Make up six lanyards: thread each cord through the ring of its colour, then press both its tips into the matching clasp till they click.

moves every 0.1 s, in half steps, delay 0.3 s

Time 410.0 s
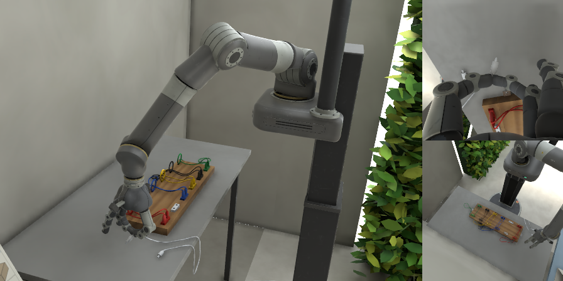C522 R450699539500600500416500555000t500489658i530593677m500507661r470591677e510551543

R474494514499492504500m500476483
R457492525499484506500t500515489m500475482r500502499
R443490532496472507500t500517488m500473480e467496535
R434488538493462511500t500519486m500470476
R431488539490454514500t500521484m500467473r500501500
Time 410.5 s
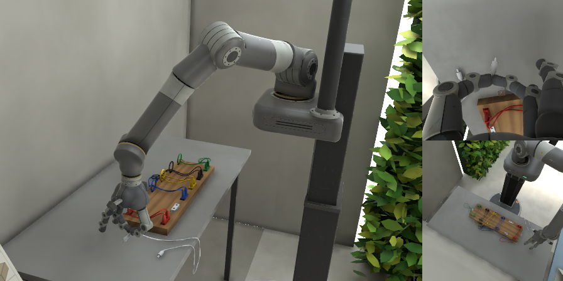C522 R446698541498600500414498551000t500489659i530593677m500507661r470593677e508551544

R431488541490450514500t500524482m500464469
R434488544489448514500t500525480m500462465
R436488546487446513500
R442492552485446511500t500525480
R453496561484448508500
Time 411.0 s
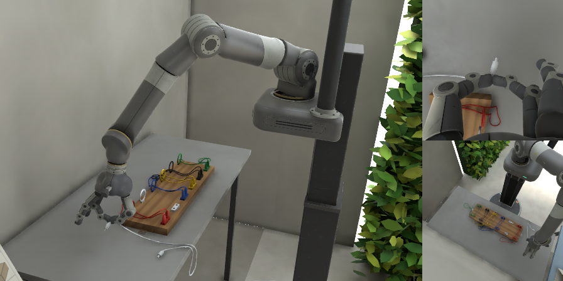C522 R428696551489599490401490512000t500489659i530594677m500507661r470595676e496548561

R468498566484448508500
R483500572482448506500
R499504574483448504500
R511508575481448502500
R520510573482446500500e494542593
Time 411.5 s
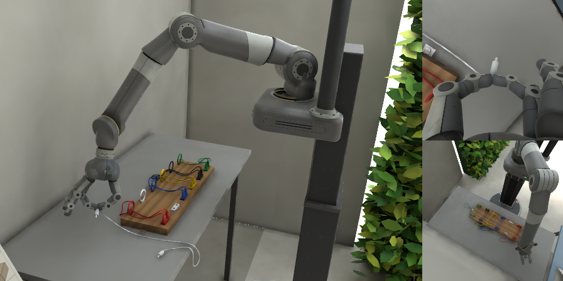C522 R415694567490595471409479464000t500489659i530594677m500507661r470595676e482549595

R528512572482446498500
R533514567482448498500
R535514568482448496500
R535514568485448494500
R535514568487452493500
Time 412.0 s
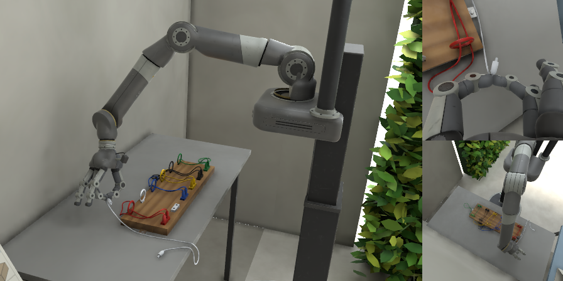C522 R419696585506590456435470431000t500489659i530594677m500507661r470595676e479559624

R533512561489460493500
R528510554493470494500
R521508540497482495500
R515506524499492498500
R509504512
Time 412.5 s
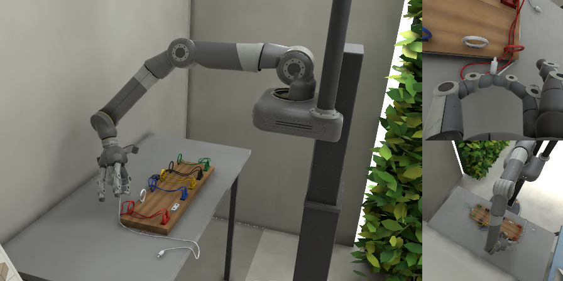C522 R428699604531582452470461413000t500489659i530594677m500507661r470595676e480575635

R503502505500498498500
hold
hold
hold
hold
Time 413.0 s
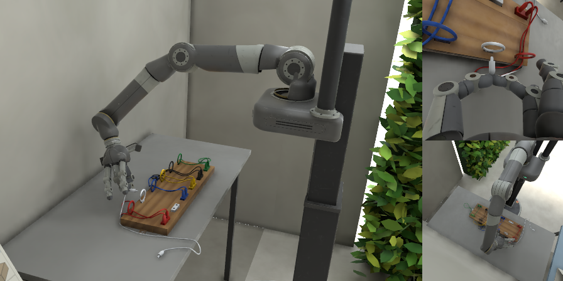C522 R432700610537581453477459412000t500489659i530594677m500507661r470595676e480579637

hold
R504500499501504504500
R511502496502510509500
R520502494504514511500
R527504492503516513500
R529504488502510509500
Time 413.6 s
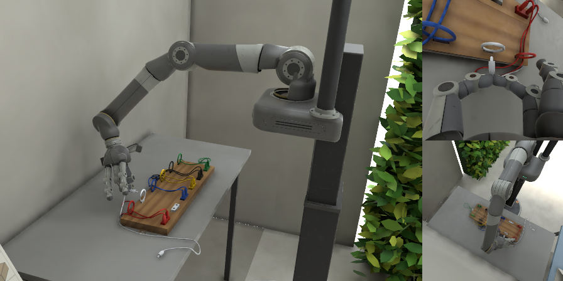C522 R432701610534582453476460412000t500489659i530594677m500507661r470595676e480577638

R531502491501504504500
R529502490
R529506492502500499500e499486494
R522510495509500496500e492490473
R514512495515500495500
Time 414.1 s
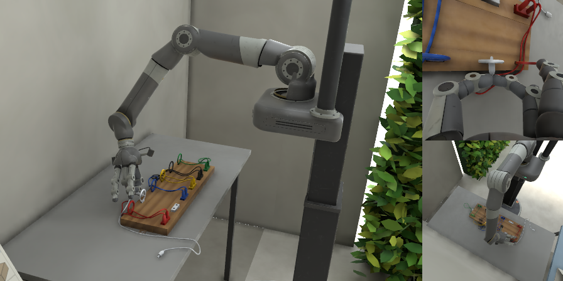C522 R439702608524585452471459413000t500489659i530594677m500507661r470595676e483564643

R505512495518500494500
R502510499514500495500i500501499m500462466
R500506500507500497500t500517486i500509496m500472476r500508496
Rt500502495i500520489m500493492r500519490
Rt500491500i500520489m500510499r500523486
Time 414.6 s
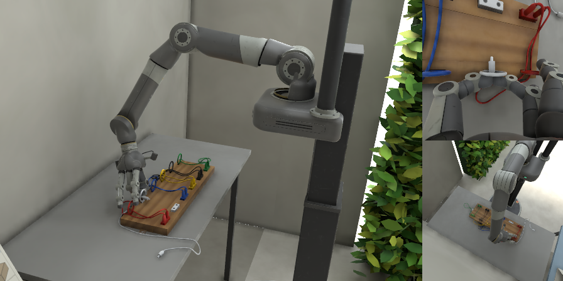C522 R444705606527589462470470410000t500489659i530594677m500507661r470595676e481561636

Rt500489499i500519487m500513499r500520486
Rt500489501i500515489m500514501r500512490
Rt500494500m500507501r500510491
Rt500498500r500509492
Rm500499500r500505496
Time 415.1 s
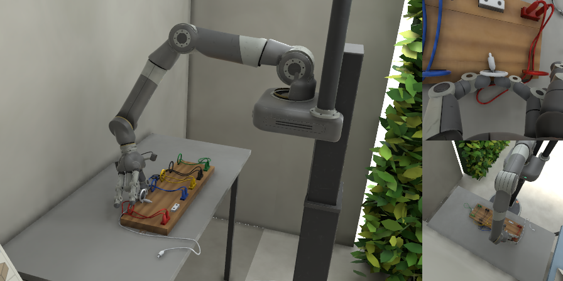C522 R444705606527589463469472409011t500482658i530617664m500516659r470616665e480562634

Rr500505496
hold
hold
hold
hold
